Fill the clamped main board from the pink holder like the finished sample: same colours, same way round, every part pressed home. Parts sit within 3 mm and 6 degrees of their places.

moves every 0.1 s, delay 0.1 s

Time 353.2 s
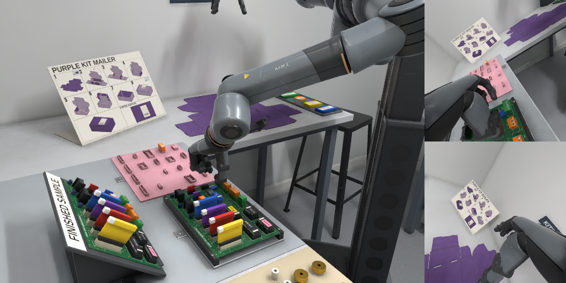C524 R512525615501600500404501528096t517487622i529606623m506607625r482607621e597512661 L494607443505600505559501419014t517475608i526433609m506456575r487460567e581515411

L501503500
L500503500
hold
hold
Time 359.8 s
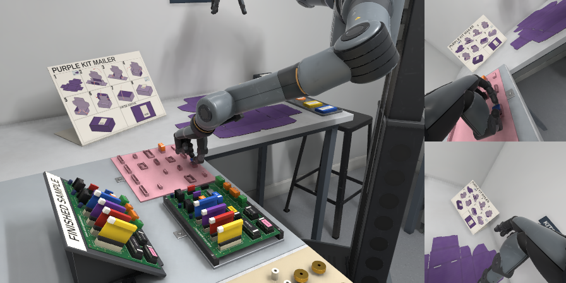C524 R512525615501600500404501528096t517487622i529606623m506607625r482607621e598511661 L480614479495600504564507424004t517469608i525441610m506456565r487458558e565528416

hold
L500503500
L500506500
L500506500
L500504500
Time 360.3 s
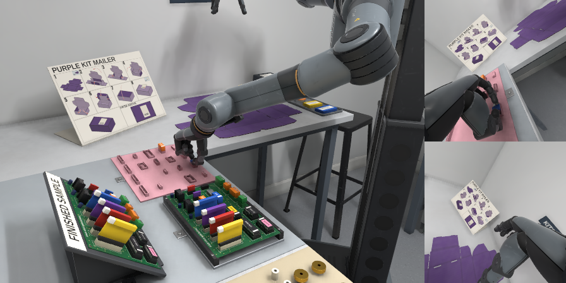C524 R512525615501600500404501528096t517487622i529606623m506607625r482607621e598511661 L480615479495600504565506424004t517469608i525441610m506456565r487458558e565529417

hold
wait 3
L500501500
hold
hold
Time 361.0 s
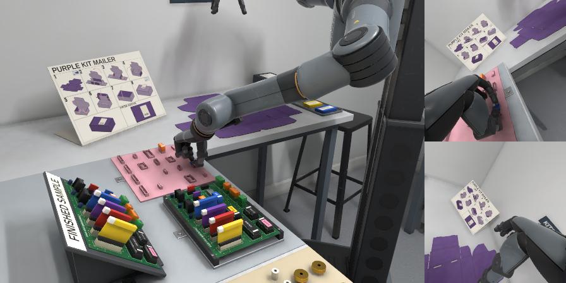C524 R512525615501600500404501528096t517487622i529606623m506607625r482607621e598511661 L480616479495600504564507424004t517469608i525441610m506456565r487458558e565530417

hold
Lt501497499i500503498
Lt500501500i500498499m500500504r500501504
Lt500506501i501492499m500501507r500501505
Lt500508500i501491499m500501508r500501506
Lt500508500i501491500m500500506r500501505
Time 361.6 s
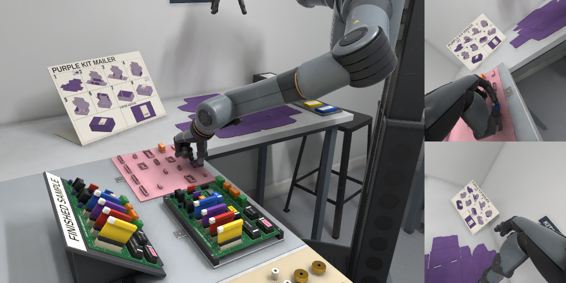C524 R512525615501600500404501528096t517487622i529606623m506607625r482607621e598511661 L480616479495600504564507424005t517469607i525439609m506456569r487459561e565530417

Lt500506500i500496500r500501504
Lt500502500
Lr500500501
Lt500499500
